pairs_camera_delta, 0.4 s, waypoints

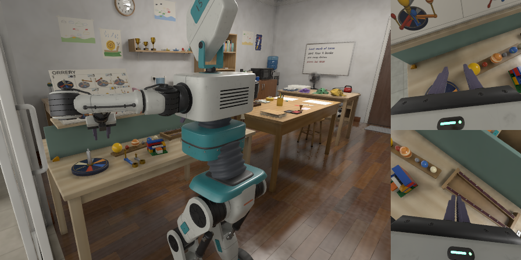R -87 -64 1477, -44 79 42, 33 -29 90, 6. L -496 34 1172, -31 54 78, 88 -15 45, 48. Base. Camera 517, 0 -95 -30

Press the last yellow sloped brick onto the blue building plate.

R: position x=+0 y=+0 z=+0 grip=+2 | L: position x=-143 y=+13 z=-35 rotation rx=+2.4 ry=-0.5 rz=+1.6 | base forward=+0 left=+0 turn_left=+0.0
